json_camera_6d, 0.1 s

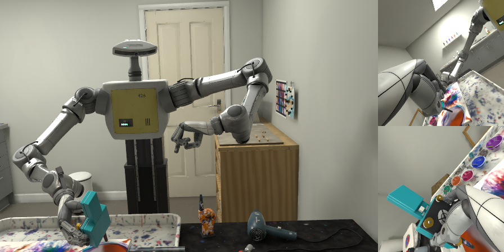R -286 287 959, 96 17 -23, -29 63 -72, 86, tips 10 1 134, 26 104 137, 7 102 136, -10 103 132. L -40 84 1120, -54 83 16, 84 53 9, 0, tips 23 -48 86, 19 -52 135, 7 -47 80, -11 -43 71. Base. Camera 1437, -4 -98 -18
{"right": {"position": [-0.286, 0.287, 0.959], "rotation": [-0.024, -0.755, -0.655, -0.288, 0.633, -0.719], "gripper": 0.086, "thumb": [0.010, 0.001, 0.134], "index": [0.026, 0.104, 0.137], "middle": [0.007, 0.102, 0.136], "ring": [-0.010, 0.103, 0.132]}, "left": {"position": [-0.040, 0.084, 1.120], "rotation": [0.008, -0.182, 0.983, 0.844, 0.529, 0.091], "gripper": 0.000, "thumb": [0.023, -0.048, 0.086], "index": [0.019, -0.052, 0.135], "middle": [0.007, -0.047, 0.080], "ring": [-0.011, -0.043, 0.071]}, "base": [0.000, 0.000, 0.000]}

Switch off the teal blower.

{"right": {"position": [-0.286, 0.287, 0.960], "rotation": [0.005, -0.755, -0.656, -0.294, 0.626, -0.722], "gripper": 0.071, "thumb": [0.010, 0.058, 0.124], "index": [0.025, 0.082, 0.139], "middle": [0.006, 0.083, 0.134], "ring": [-0.010, 0.094, 0.133]}, "left": {"position": [-0.040, 0.083, 1.120], "rotation": [0.008, -0.182, 0.983, 0.844, 0.529, 0.091], "gripper": 0.000, "thumb": [0.023, -0.048, 0.086], "index": [0.019, -0.052, 0.134], "middle": [0.007, -0.047, 0.081], "ring": [-0.011, -0.043, 0.072]}, "base": [0.000, 0.000, 0.000]}
